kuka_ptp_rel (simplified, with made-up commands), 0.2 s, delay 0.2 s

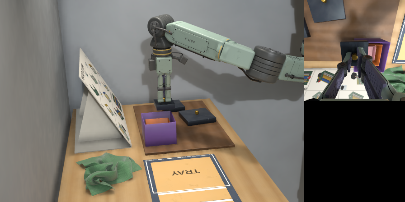R joints -47 104 78 82 76 104 135, 781 38 147, 0 -1 -100, -12 99 -1, 12. Torso joints 583. Base. Camera 835 1383 620, -1 -94 -34, -100 2 -4

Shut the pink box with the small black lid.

PTP_REL {A1 0.17, A2 -0.21, A3 0.45, A4 -2.49, A5 0.78, A6 -0.15, A7 2.77}
GRIP(6.2)
